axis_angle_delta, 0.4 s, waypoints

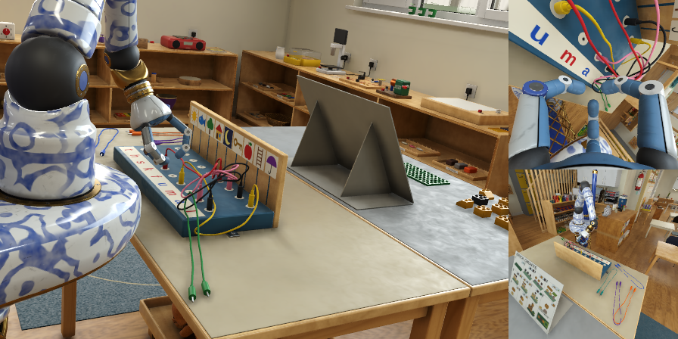R 431 146 861, 19 -53 -83, -9 -85 52, 27, tips 0 -21 132, 18 10 133, -19 11 132. Base. Camera -364 -764 1244, 73 62 -30, 67 -73 12

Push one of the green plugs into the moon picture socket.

position: -5.2 -7.6 -0.1; rotation: 0.10 -0.19 -0.98 27.8; gripper: 2.7; thumb: 0.0 0.0 0.0; index: 0.0 0.1 0.0; middle: 0.0 0.0 0.0
base: 0.0 0.0 0.0
